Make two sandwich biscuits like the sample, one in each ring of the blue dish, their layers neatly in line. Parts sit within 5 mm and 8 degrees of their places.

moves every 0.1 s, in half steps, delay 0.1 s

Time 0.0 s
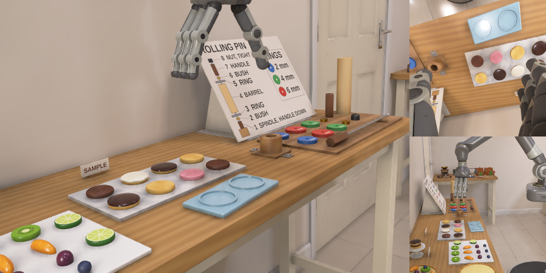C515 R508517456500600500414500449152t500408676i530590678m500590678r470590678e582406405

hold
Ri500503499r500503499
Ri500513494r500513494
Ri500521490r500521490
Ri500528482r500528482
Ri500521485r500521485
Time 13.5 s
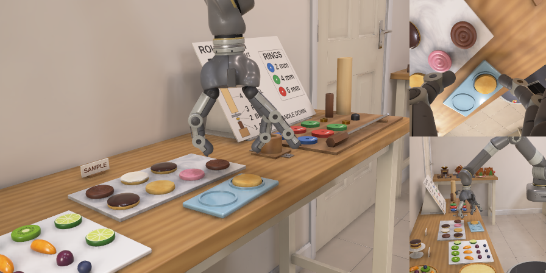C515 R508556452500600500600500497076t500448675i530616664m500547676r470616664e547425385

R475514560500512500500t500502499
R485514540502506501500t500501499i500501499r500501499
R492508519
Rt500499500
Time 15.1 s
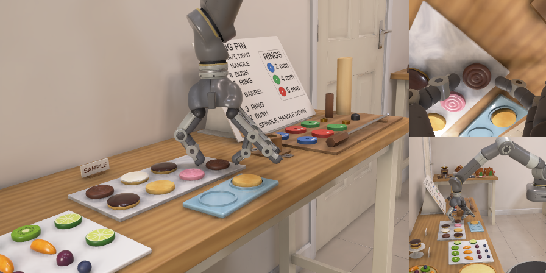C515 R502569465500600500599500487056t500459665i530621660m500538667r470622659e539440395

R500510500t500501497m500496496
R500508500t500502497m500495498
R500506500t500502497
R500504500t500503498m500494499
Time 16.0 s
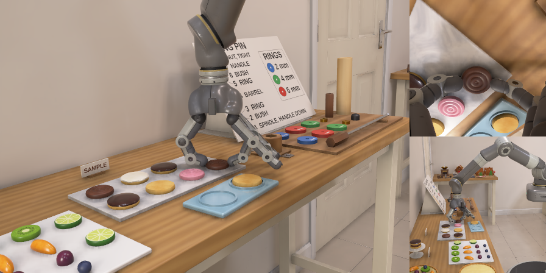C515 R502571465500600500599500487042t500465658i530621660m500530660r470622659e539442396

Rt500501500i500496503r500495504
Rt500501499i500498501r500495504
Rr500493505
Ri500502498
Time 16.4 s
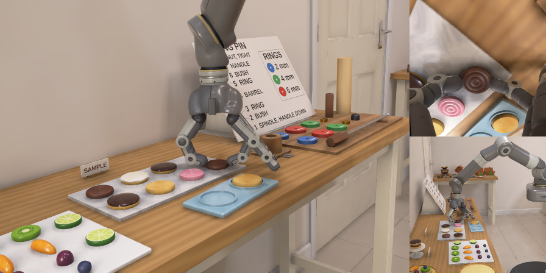C515 R502571465500600500599500487041t500465658i530612667m500528659r470617663e539442396

R500496500i500504497
R500484500r500495503
R501470498t500502499m500498500r500495503
R504452493i500504497
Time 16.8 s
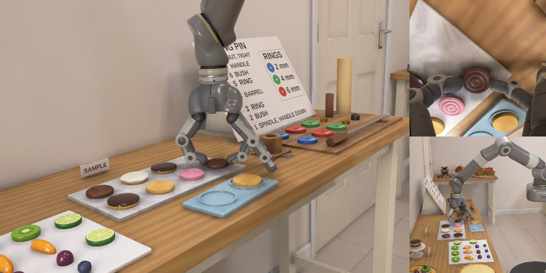C515 R502570465500600500599500487040t500465658i530610669m500528659r470611668e539441396

R509438484500498500500r500496502
R515436463500496500500m500497499
R524446444498494499500t500503499m500495499
R530468431498494499500
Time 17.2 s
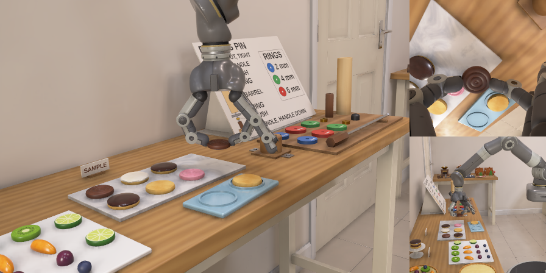C515 R504558461500600500599500488040t500465657i530610669m500528660r470606671e543431390

R534490424498494499500t500504499
R532504425498494499500
R527510434
R520514452
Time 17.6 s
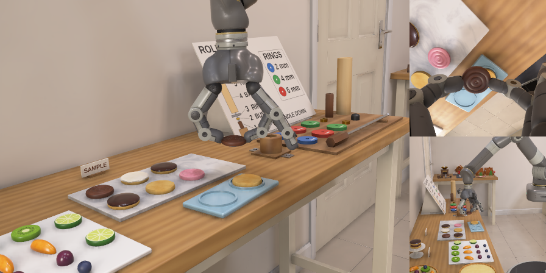C515 R512554445500600500600500493038t500466658i530610669m500527660r470605671e550421380

R512512471
R506506487
R503502497
hold
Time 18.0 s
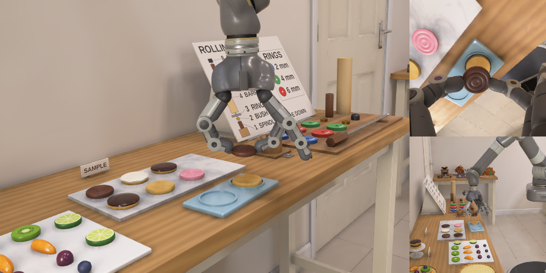C515 R515556437500600499600500493037t500466658i530610669m500527660r470605671e551419377

hold
R500514500
R503530500
R504542498
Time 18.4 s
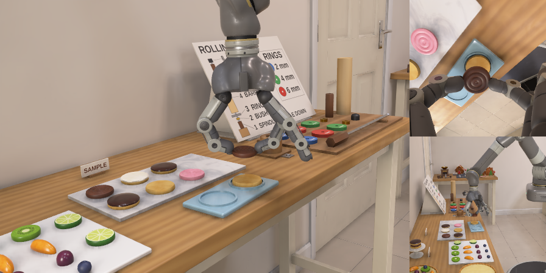C515 R515558437500600499600500493037t500466657i530610669m500527660r470605671e550419377

R504544498
R501534498
R500524500
R500514500
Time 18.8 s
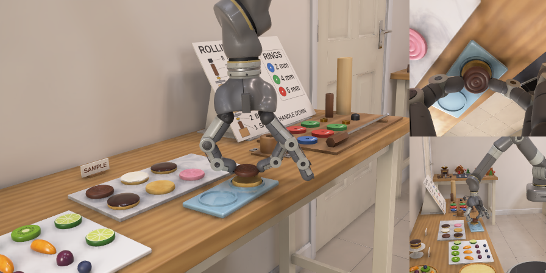C515 R515567437500600499600500493037t500467657i530610669m500527660r470605671e547424380

R500506500
R500502500
hold
hold
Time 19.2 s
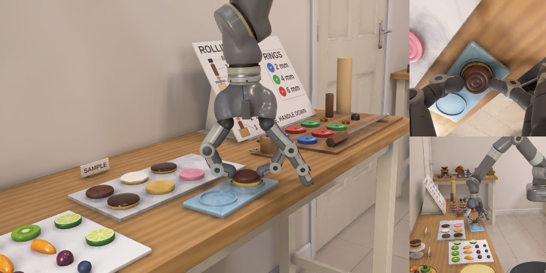C515 R515569437500600499600500493036t500467657i530610669m500526660r470605671e546425380

Rt500501500i500502499m500498500
R500496500t500499500i500501500m500500501
R500490500t500498500m500502500
R502482501t500497500m500503500
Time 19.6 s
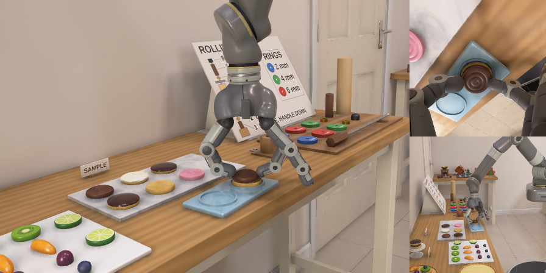C515 R515568437500600499600500493037t500466658i530611668m500527661r470605671e546425380

R502468501t500496501m500505499
R496456502t500495505i500504497m500510505r500506497
R481454513500498500500t500490514i500508494m500517517r500512492
R461458527t500483517i500506495m500515516r500514491
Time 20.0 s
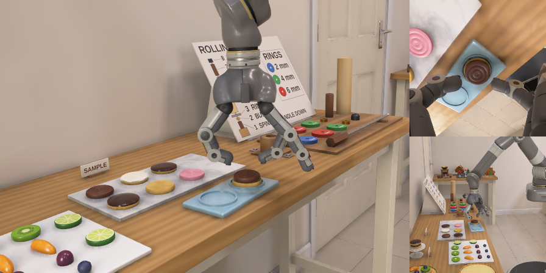C515 R515560438500600499600500493049t500462660i530611668m500534663r470608669e549421378

R439470540500496500500t500487513i500505496r500512491
R426482553500492500500i500507494m500506504r500509493
R421494556500490500500t500496503i500509493
R420500558500490500500t500501500r500504496
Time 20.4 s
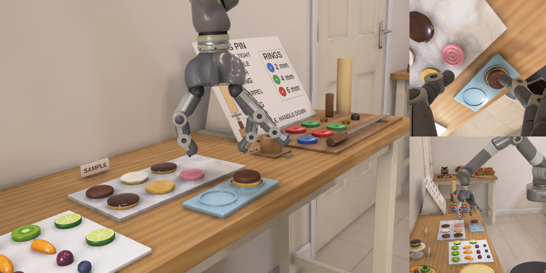C515 R500554447500600500600500498079t500446677i530619662m500548677r470621660e546425381

R421504556502490501500t500502499i500504496
R419508555502492501500
R426514550500492503500i500503497r500504496
R436518545500494503500i500503497r500503497
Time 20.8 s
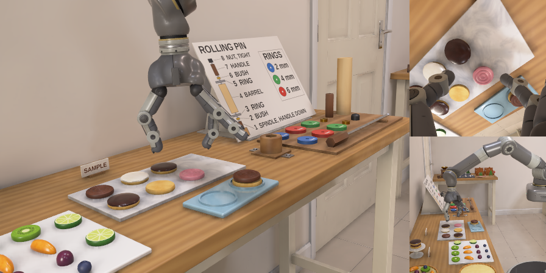C515 R482555459501600500600499505080t500447676i530620661m500550678r470621660e538440390

R454518532i500503497
R472518521500498503500i500503497
R487510510i500503497
Ri500503497r500503497
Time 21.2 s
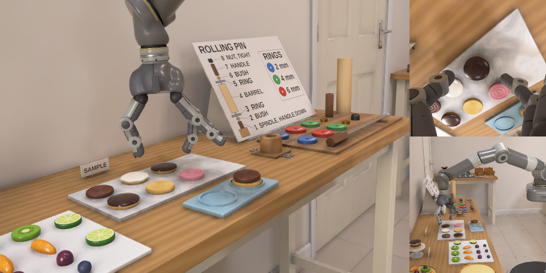C515 R473559466501600499600499508079t500447676i530619662m500550678r470620661e534452398

hold
Ri500503497
R500502500t500504499i500507494m500496499r500505495
R500512500i500507494m500495498r500506495
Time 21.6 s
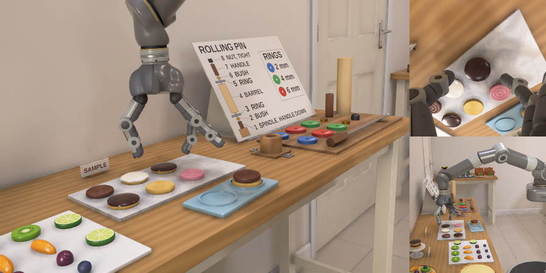C515 R473559466500600499600500508079t500447676i530618663m500550678r470619662e535453399

R501524498t500505498
R504532498t500505496m500493493
R504534498t500506493m500495493
R501526498t500505493m500495493
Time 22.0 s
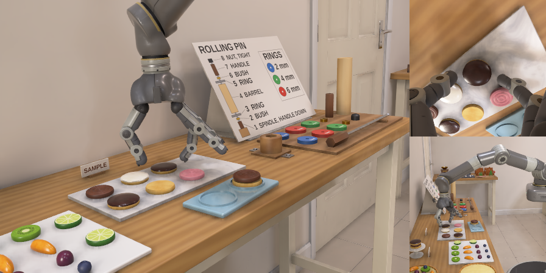C515 R473565465500600499600500508066t500453673i530624657m500542673r470624658e534455399

R500516500t500505492m500496492
R500512500t500504493m500496493
R500512500m500496492
R500510500t500502496m500496495
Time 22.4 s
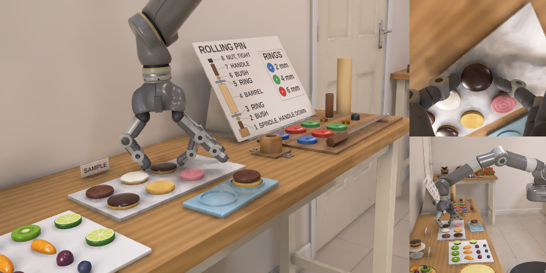C515 R473569465500600499600500508053t500460665i530625657m500536664r470624658e533457399

R501508498t500501496m500496497
R503506500t500501496m500496499
Rt500502497m500499500
R500502500t500500504i500499500m500498500
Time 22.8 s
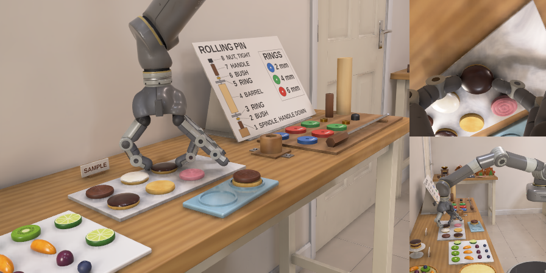C515 R474571465500600500600500508047t500462659i530625657m500532660r470624658e533458400

Ri500496503m500497499r500496503
Ri500494505m500496499r500494505
Rt500502499i500492506m500495498r500493506
Rt500503498i500492506m500495499r500496503
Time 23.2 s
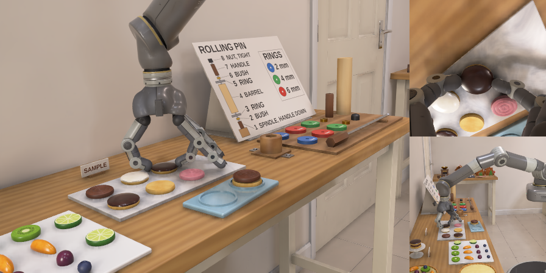C515 R473571465500600500600500508048t500461663i530620661m500532660r470617664e533458400

Ri500492506
Ri500493505r500499501
R500500500i500493505r500497502
R500496500i500493504
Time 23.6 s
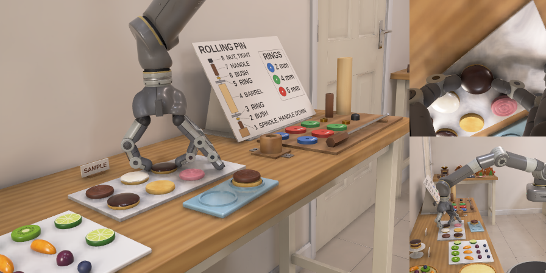C515 R473571465500600500600500508047t500462661i530612667m500532660r470615665e533458400

R500482500
R503466497r500498501
R512444492t500503498m500496499r500498501
R526428482r500497502
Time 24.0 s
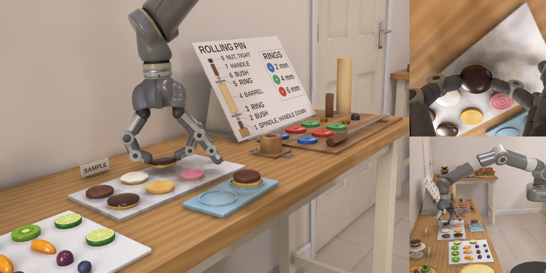C515 R474565465500600500600500508045t500462661i530606670m500531660r470611668e534455399

R546430468r500497502
R566444456
R577466447
R583484442
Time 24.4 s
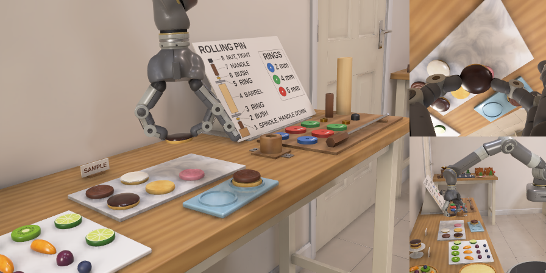C515 R486551457499600500600501508045t500462660i530605670m500531660r470608670e539437391

R586498442
R585506444
R579514447
R570518452
